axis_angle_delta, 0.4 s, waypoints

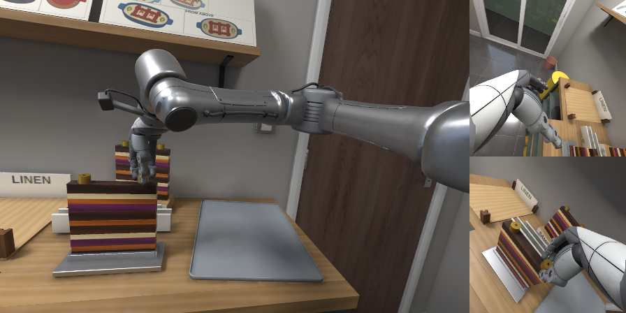R 673 -122 216, -1 -1 -100, 97 -24 -1, 24, tips 15 29 134, 25 68 135, 7 70 136, -11 63 131. L 574 229 371, 64 -49 -59, -36 -87 33, 104, tips 9 10 133, 25 -112 135, 7 -113 135, -11 -113 131. Base. Camera 195 89 386, 66 -72 -21, -72 -69 9

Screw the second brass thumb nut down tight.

right position: 0.0 -0.3 0.1; rotation: 0.01 0.00 1.00 51.4; gripper: 3.1; thumb: -0.1 -0.3 0.0; index: 0.0 0.6 0.0; middle: -0.1 0.4 0.0; ring: 0.0 1.2 0.0
left position: 0.0 0.0 0.0; rotation: 0.67 -0.48 0.57 0.1
base: 0.0 0.0 0.0
